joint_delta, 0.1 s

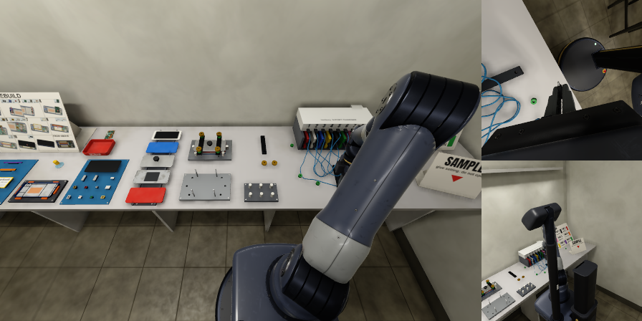R joints 33 44 89 -9 62 74, 383 -241 897, -29 2 -96, -94 19 29, 6. Torso joints 523. Base. Head 0 52. Camera 16 153 1541, 61 0 -79, 0 -100 0

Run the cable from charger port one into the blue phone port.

R464471512430419397494 B500500500 E499499
